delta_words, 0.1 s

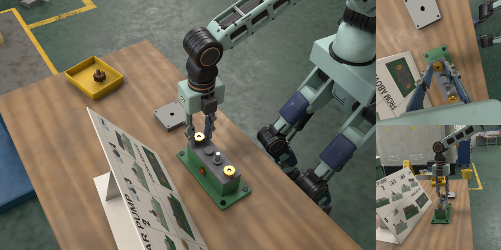R 23 733 620, -1 100 0, 90 1 44, 38. Camera 840, -1 75 67, 100 1 0

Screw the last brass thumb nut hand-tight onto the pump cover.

R left 1 away 1 ccw 29
